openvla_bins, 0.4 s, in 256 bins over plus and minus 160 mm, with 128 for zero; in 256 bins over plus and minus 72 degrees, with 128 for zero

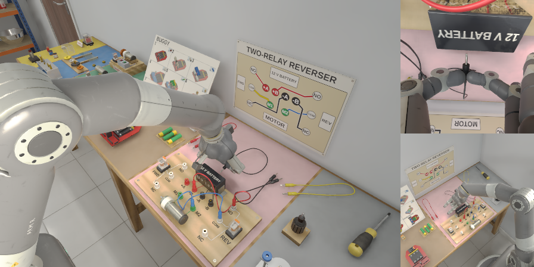R 88 101 849, 29 55 78, -68 -46 57, 1, tips 0 -15 158, 30 103 173, 0 9 160, -30 94 177. Base. Camera 1553, -3 -75 -66

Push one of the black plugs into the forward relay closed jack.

124 136 130 128 128 128 0 128 128 128 128 128 128 128 128 128 128 128 128 128 128 128
